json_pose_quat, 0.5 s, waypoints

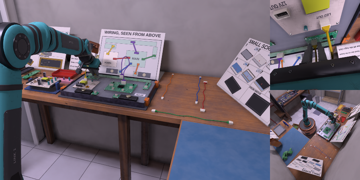R 891 239 859, 54 8 -84, -14 99 0, 16. Base. Camera -105 -508 1347, 81 40 -44, 44 -90 -1
{"arm": {"position": [0.891, 0.239, 0.859], "rotation": [0.286, -0.068, 0.956, 0.020], "gripper": 0.016}, "base": [0.000, 0.000, 0.000]}

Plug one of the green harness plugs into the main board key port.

{"arm": {"position": [0.890, 0.239, 0.861], "gripper": 0.031}}
